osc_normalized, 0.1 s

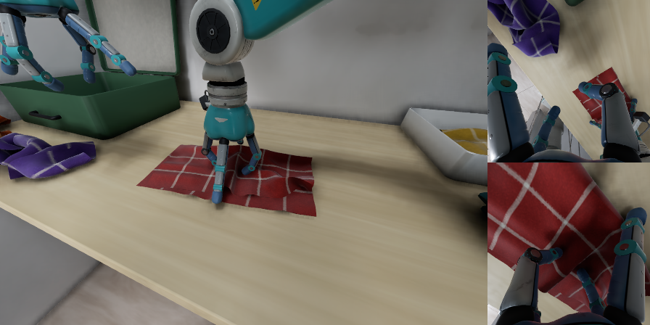R 442 51 813, 1 0 -100, -11 -99 0, 36, tips 0 -22 123, 94 0 110, 0 28 123, -92 0 112. L 443 291 971, 1 0 -100, 100 0 1, 44, tips 0 29 123, 96 0 108, 0 -28 123, -96 0 108. Base. Head 4 34. Camera 165 6 1014, 83 6 -56, 7 -100 0

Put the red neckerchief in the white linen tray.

[0.000, 0.000, 0.000, 0.000, 0.000, 0.000, 0.56, 0.000, 0.009, 0.000, 0.000, 0.000, 0.000, 0.000, -0.011, -0.001, 0.000, 0.000, 0.000, 0.000, 0.000, 0.000, 0.000, 0.000, 0.000, 0.30, 0.000, 0.000, 0.000, 0.000, 0.000, 0.000, 0.000, 0.000, 0.000, 0.000, 0.000, 0.000, 0.000, 0.000, 0.000, 0.000, 0.000]
